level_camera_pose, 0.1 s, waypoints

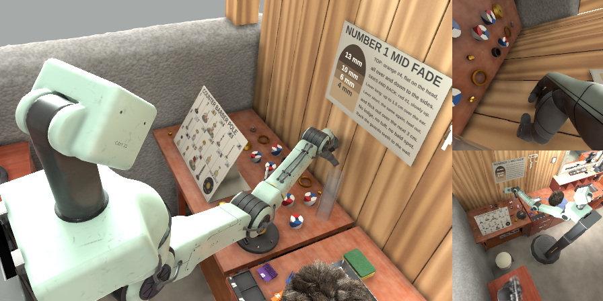R 443 878 1040, 69 72 7, -9 0 100, 17, tips 22 31 129, 23 82 130, 8 53 89, -13 48 80. Base. Camera 1836, 3 64 77, 100 -5 0
R611719510569572507491500600017t500500500i500500500m500500500r500500500 B500500500

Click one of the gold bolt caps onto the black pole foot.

R611729510568573506492500600017t500501500
